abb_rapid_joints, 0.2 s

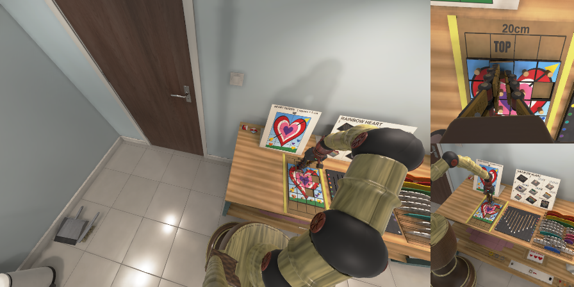R joints 16 29 34 78 0 39 -28, 628 -168 39, -1 0 -100, 21 -98 0, 8. Torso joints 257. Base. Camera 46 215 905, 52 21 -83, 36 -93 0
MoveAbsJ [15.9,29.1,33.9,78.5,0.2,38.6,-27.9], vmax, fine, tool0;
g_MoveTo 8.4;
Set_torso [257.5];
Set_base [0.0,0.0,0.0];

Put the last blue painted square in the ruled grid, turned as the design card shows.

MoveAbsJ [15.8,29.5,34.0,78.2,0.2,38.4,-26.1], vmax, fine, tool0;
g_MoveTo 0.0;
